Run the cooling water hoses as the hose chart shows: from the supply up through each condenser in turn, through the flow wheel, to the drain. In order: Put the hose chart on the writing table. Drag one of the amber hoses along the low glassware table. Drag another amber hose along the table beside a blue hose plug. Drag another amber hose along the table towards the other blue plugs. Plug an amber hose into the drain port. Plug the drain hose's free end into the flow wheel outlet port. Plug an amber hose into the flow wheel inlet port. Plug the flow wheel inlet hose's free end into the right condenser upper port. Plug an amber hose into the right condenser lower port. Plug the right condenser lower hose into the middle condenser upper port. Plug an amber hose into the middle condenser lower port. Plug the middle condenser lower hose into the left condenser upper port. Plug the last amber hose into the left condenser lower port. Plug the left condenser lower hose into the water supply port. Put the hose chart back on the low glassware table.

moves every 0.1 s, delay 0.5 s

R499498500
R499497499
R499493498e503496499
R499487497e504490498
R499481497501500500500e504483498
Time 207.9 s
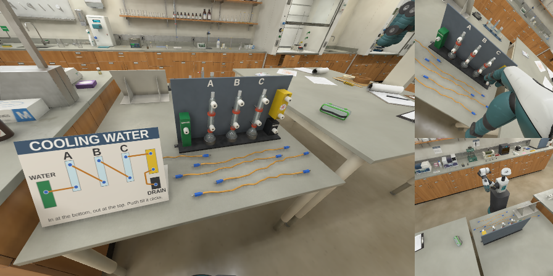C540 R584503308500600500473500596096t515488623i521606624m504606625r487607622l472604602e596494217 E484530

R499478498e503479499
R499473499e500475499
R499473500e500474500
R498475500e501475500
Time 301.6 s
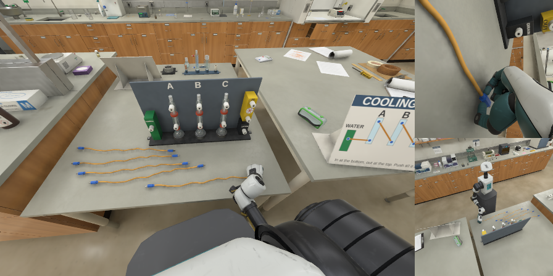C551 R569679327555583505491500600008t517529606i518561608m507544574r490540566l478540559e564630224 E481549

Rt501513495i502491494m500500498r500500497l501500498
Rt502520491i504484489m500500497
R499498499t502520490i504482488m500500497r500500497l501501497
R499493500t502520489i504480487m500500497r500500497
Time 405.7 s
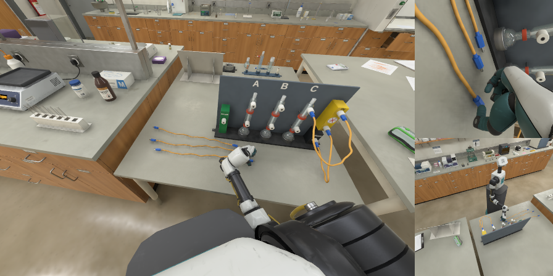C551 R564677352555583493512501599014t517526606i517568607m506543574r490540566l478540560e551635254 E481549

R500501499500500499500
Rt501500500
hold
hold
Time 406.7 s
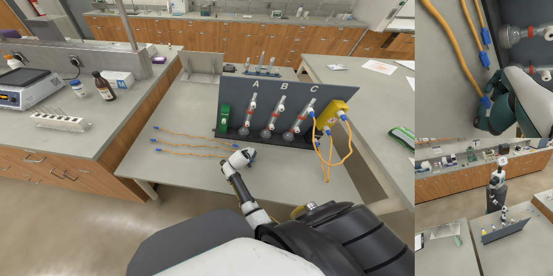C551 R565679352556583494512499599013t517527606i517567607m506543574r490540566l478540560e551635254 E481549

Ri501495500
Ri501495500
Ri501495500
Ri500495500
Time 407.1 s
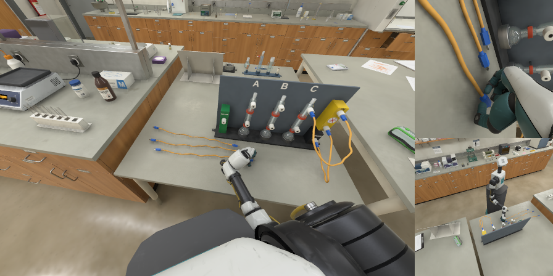C551 R565679353556583494512499599007t518531606i518563608m507543574r490540566l478540560e551635254 E481549

Ri500498500
Rt501508497i501494497m500500499r500500499l501500499
Rt502516493i503488492m500500497r500500497l501500497
Rt502522490i504482488
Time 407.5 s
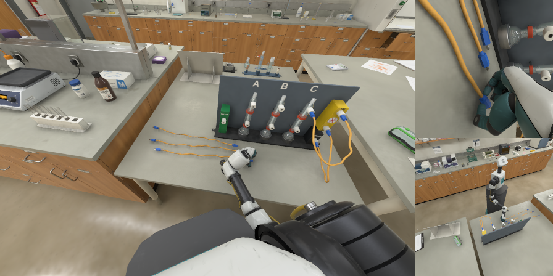C551 R565679353556583494512499599008t518528606i519559608m507543574r490540566l478540560e551635254 E481549

R500498499t502519490m500500497r500500497
R500493499t502520490i504480488m500500497r500500497l501500498
R500486499m500500497l501500498
R499478500500500500500t500515491i503483490m500500497r500500497l500500498
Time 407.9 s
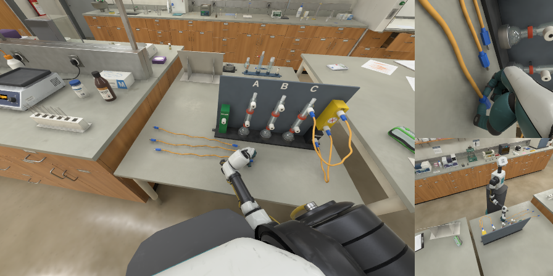C551 R565679352556583494512500599004t518531606i518557607m507544573r490540565l479540559e551635254 E481549

R499476500t499511494i502487493m500500497r500501497l500500498
R499478500t499508495i501490494m500500497l500500498
R499485499i501490494m500500497r500501497l500501498
R499492500m500500497l500501498
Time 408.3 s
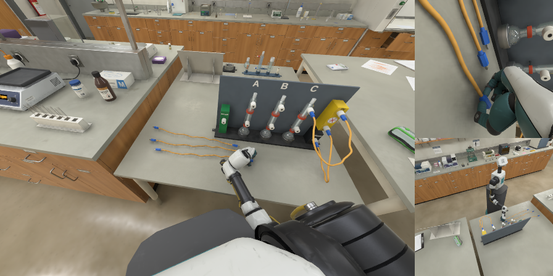C551 R565676352556583493512500599003t519532607i519557608m507544569r490540561l479540556e551635253 E481549

R499497500
Rm500501498r500501499l500501498
hold
R499497500
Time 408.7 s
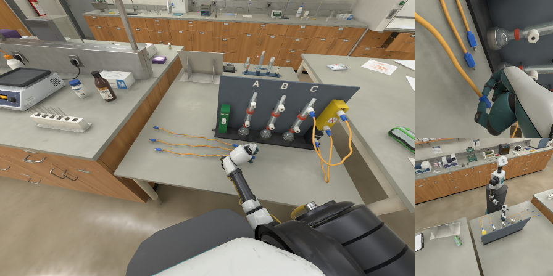C551 R565668352555583493512500599003t518532607i518557608m507544565r490541558l479540553e552635254 E481549

R501492500499499499500r500501499
R504486501497497498500
R509485502494494496500
R513488503492491494500
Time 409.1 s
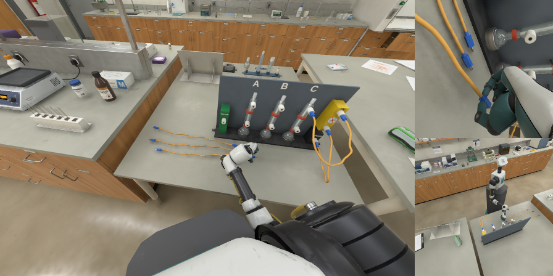C551 R565668352556583493512500599003t518532607i520557608m507544563r490542557l478541551e552635254 E481549

R516492504490489493500
R518495504488488492500
R519496504488488492500
R519497504488488492500
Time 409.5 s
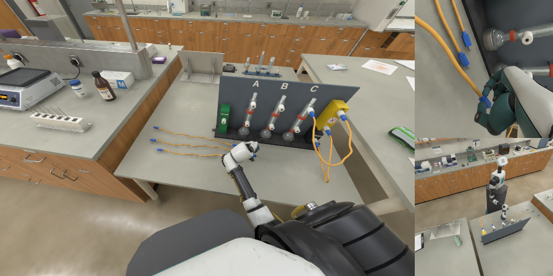C551 R567664353558581492508504600003t518532607i520557608m507545562r490542556l478542551e554635256 E481549

R520497505488487492500
R520497505489487492500
R521497505489487492500
R521496504488487493500
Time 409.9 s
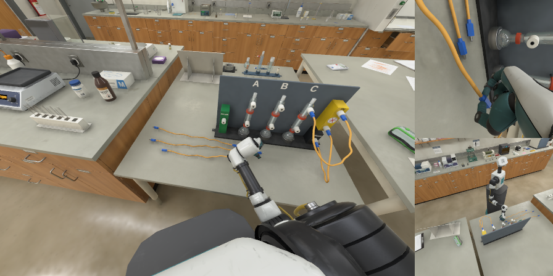C551 R575662354568573490492520598003t518533607i520557608m507545562r490542556l478542551e561633260 E481549

R521495504488487493500
R521494504488488493500
R522494505488487492500
R523493505488487492500
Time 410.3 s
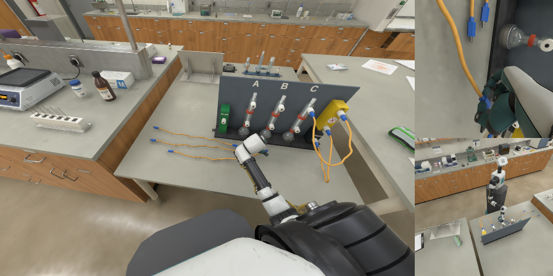C551 R584661357578562493478538590003t518533607i520557608m507545562r490542556l478542551e568630263 E481549

R523492504488487493500
R523492503488487493500
R523491503488487493500
R523491502488487493500
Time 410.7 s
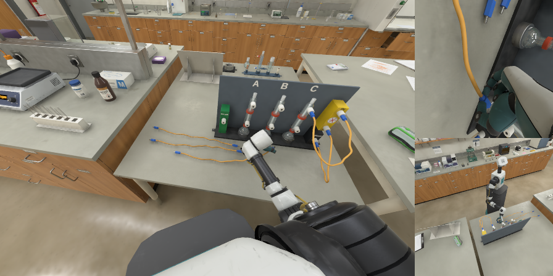C551 R594659359585553498467556576003t518533607i520557608m507545562r490542556l478542551e575626267 E481549

R524490502488487493500
R524490502488487493500
R524489503488488493500
R524489503488488493500
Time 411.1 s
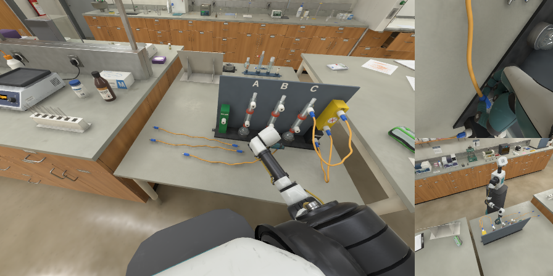C551 R604656361590544506461572558003t518533607i520557608m507545562r490542556l478542551e582622269 E481549

R524488505488487494500
R524488507488487494500
R523488510489489494500
R519489512491491495500
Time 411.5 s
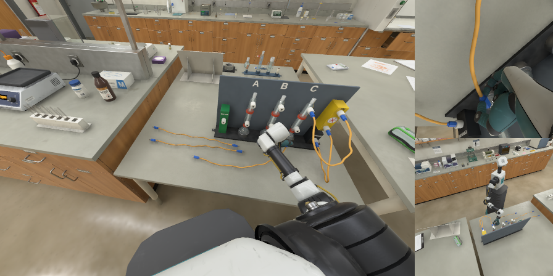C551 R615652363592535517461586534003t518532607i520557608m507545562r490542556l478542551e589616271 E481549

R512492513493494497500
R506495512496497499500
R502497508
R500498503500499499500
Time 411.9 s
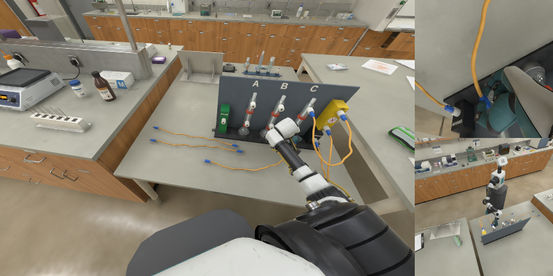C551 R626647367591531528465593513004t518532607i520557608m507545562r490542556l478542551e593611275 E481549

hold
hold
hold
hold
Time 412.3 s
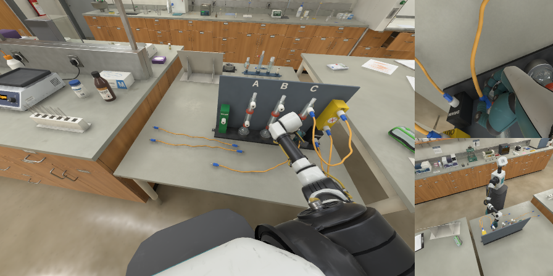C551 R628646371590531530466594506004t519532607i520557608m507545562r490542556l478542551e590610280 E481549

hold
hold
hold
hold
hold
